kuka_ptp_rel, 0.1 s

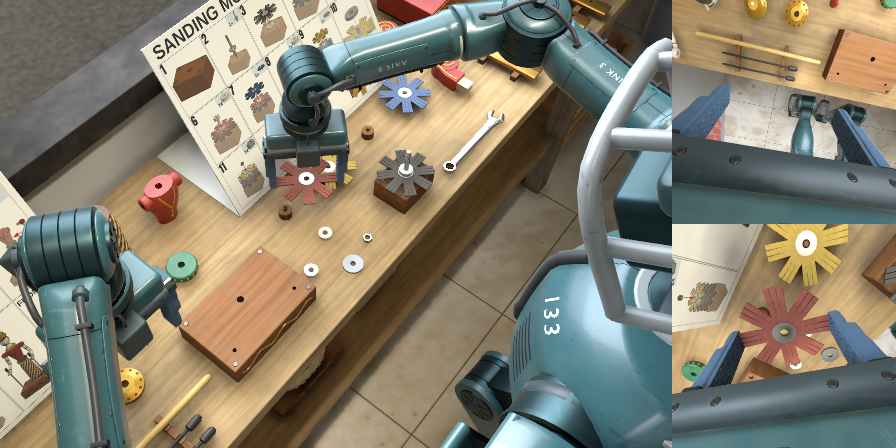R joints 98 16 -101 73 -81 84 -80, 537 -58 89, 1 0 -100, -70 -72 -1, 91. L joints 111 60 -86 95 103 -111 38, 442 332 254, 0 0 -100, 0 -100 0, 110. Torso joints 254. Base. Camera 93 438 952, 34 -44 -83, -77 -63 2

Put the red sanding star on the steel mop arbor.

R: PTP_REL {A1 1.65, A2 4.53, A3 -0.24, A4 5.51, A5 0.72, A6 0.39, A7 0.40}
R: GRIP(82.9)
L: PTP_REL {A1 -0.07, A2 0.03, A3 -0.03, A4 0.07, A5 -0.04, A6 0.08, A7 0.01}
